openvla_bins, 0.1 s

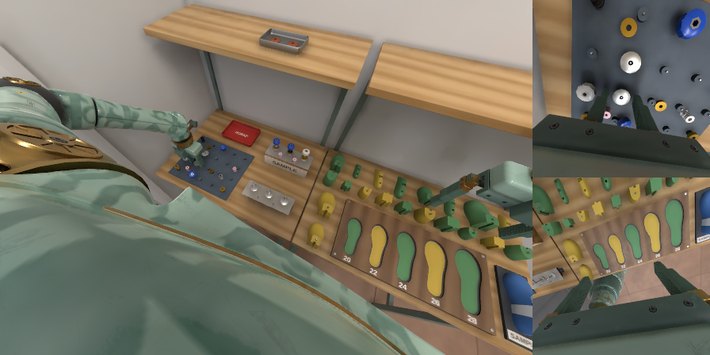R 402 75 348, 0 51 86, 84 46 -27, 110. L -295 -66 750, 0 51 86, 90 38 -23, 41. Base. Head 32 59. Camera 630, 0 -51 -86

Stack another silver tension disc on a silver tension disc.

128 128 128 128 128 128 255 128 128 128 128 128 128 52 128 128 128 128 128
